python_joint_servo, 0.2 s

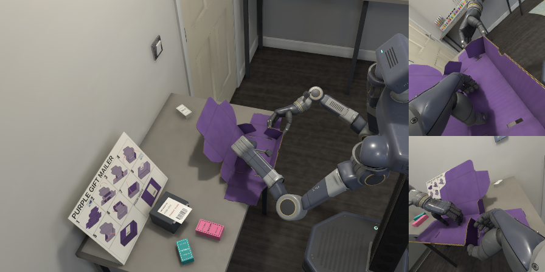R joints 75 4 -57 103 64 -71 4, 465 -125 922, 6 86 -50, 100 -4 5, 44, tips 15 17 124, 21 76 126, 4 76 125, -13 76 121, -27 78 109. L joints 25 58 -65 69 78 -73 -56, 542 42 888, 6 1 -100, -7 100 1, 60, tips 15 -9 125, 21 -84 125, 4 -84 125, -12 -85 122, -27 -83 111. Torso joints 588. Base. Camera 172 1191 2377, 30 -60 -74, -93 -35 -9
right.servo_j([1.310, 0.073, -1.001, 1.795, 1.121, -1.244, 0.066])
right.gripper.move(0.044)
right.move_thumb(0.015, 0.017, 0.124)
right.move_index(0.021, 0.076, 0.126)
right.move_middle(0.004, 0.076, 0.125)
right.move_ring(-0.013, 0.076, 0.121)
right.move_little(-0.027, 0.078, 0.109)
left.servo_j([0.430, 1.011, -1.133, 1.197, 1.363, -1.279, -0.969])
left.gripper.move(0.060)
left.move_thumb(0.015, -0.009, 0.125)
left.move_index(0.021, -0.084, 0.125)
left.move_middle(0.004, -0.084, 0.125)
left.move_ring(-0.012, -0.085, 0.122)
left.move_little(-0.027, -0.083, 0.111)
torso.move(0.588)
base.move(0.000, 0.000, 0.000)

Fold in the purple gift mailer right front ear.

right.servo_j([1.291, 0.084, -1.003, 1.758, 1.173, -1.221, 0.070])
right.gripper.move(0.033)
right.move_thumb(0.015, 0.022, 0.124)
right.move_index(0.021, 0.069, 0.125)
right.move_middle(0.004, 0.071, 0.125)
right.move_ring(-0.013, 0.072, 0.121)
right.move_little(-0.027, 0.075, 0.109)
left.servo_j([0.417, 1.009, -1.155, 1.179, 1.339, -1.280, -0.967])
left.gripper.move(0.061)
left.move_thumb(0.015, -0.009, 0.124)
left.move_index(0.022, -0.086, 0.126)
left.move_ring(-0.013, -0.085, 0.122)
left.move_little(-0.028, -0.087, 0.110)
torso.move(0.587)
